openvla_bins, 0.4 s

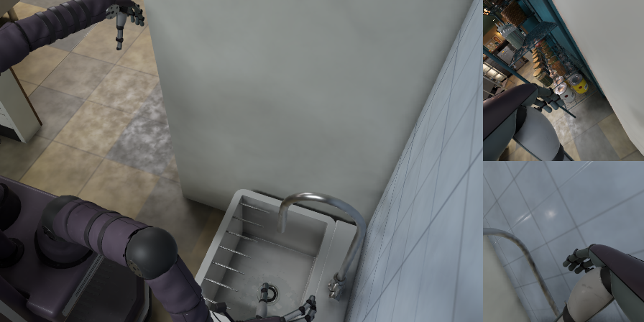R 121 349 1179, 52 -48 71, 84 14 -52, 114, tips 15 -25 137, 21 109 141, 4 109 140, -12 110 136, -28 111 118. L -357 -405 1434, 0 60 80, -36 75 -56, 114, tips 15 24 137, 21 -109 141, 4 -109 140, -13 -110 136, -28 -111 118. Camera 1755, 0 -60 -80

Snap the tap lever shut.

done
